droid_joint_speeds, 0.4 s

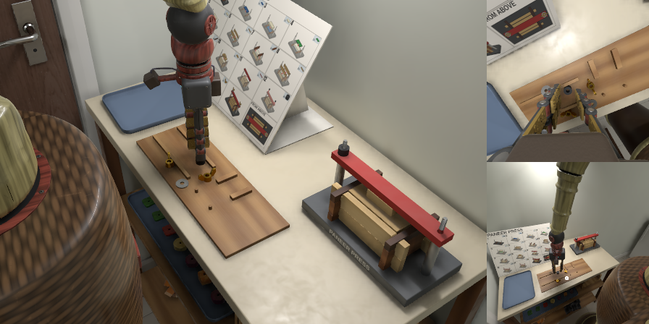R joints -37 27 50 89 0 14 52, 406 285 53, 0 0 -100, -26 -97 0, 31. Torso joints 404. Camera 140 -510 732, 32 69 -66, 91 -42 0

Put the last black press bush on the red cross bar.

[0.00, 0.08, 0.02, -0.05, 0.00, -0.04, 0.00, 0.77, 0.000]
